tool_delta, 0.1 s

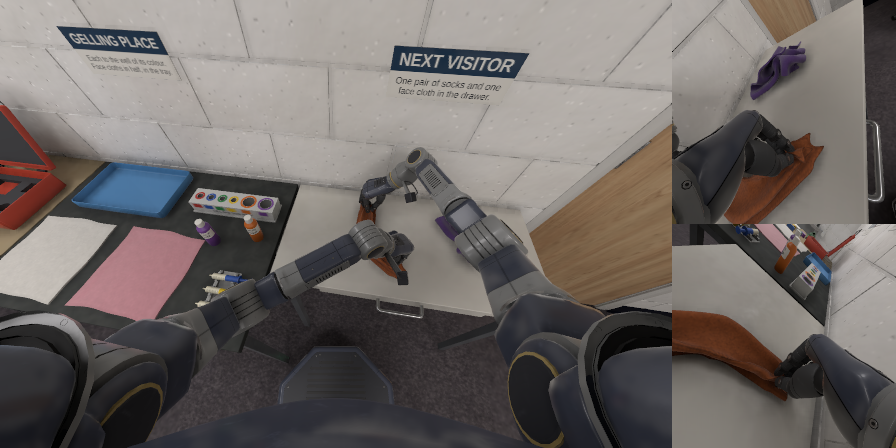R 119 635 508, -4 100 1, -100 -4 9, 0, tips 14 40 125, 21 52 126, 4 51 125, -13 47 122, -27 49 110. L 179 634 302, 2 100 1, -87 3 -49, 0, tips 15 -39 125, 22 -50 126, 5 -50 125, -12 -47 122, -28 -49 110. Base. Head 0 55. Camera 1459, 0 82 57, 100 0 0

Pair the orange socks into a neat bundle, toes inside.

R500500501500500500503t502494498i500510500m500511499r500517500l498519501 L500499501501500500505t501506499i499487501m499487500r500484500l499481500 B500500500
